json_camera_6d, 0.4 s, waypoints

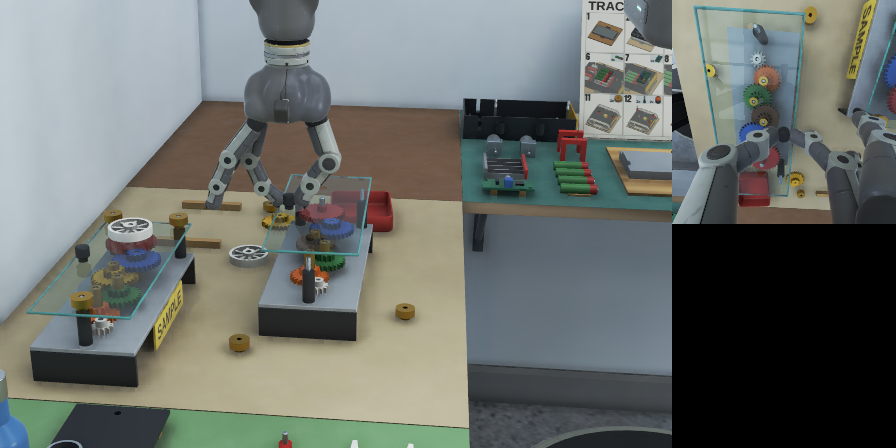R -64 -44 1339, -1 93 38, -100 -4 8, 10, tips 0 -18 175, 30 96 175, 0 15 178, -30 100 175. Base. Camera 603, 1 -93 -37
{"arm": {"position": [-0.064, -0.044, 1.339], "rotation": [-0.087, 0.373, -0.924, -0.996, -0.038, 0.079], "gripper": 0.010, "thumb": [0.000, -0.018, 0.175], "index": [0.030, 0.096, 0.175], "middle": [0.000, 0.015, 0.178], "ring": [-0.030, 0.100, 0.175]}, "base": [0.000, 0.000, 0.000]}

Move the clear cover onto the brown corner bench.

{"arm": {"position": [-0.054, -0.085, 1.413], "rotation": [0.149, 0.367, -0.918, -0.989, 0.049, -0.141], "gripper": 0.000, "thumb": [0.000, 0.007, 0.162], "index": [0.030, 0.094, 0.176], "middle": [0.000, -0.026, 0.154], "ring": [-0.030, 0.100, 0.175]}, "base": [0.000, 0.000, 0.000]}
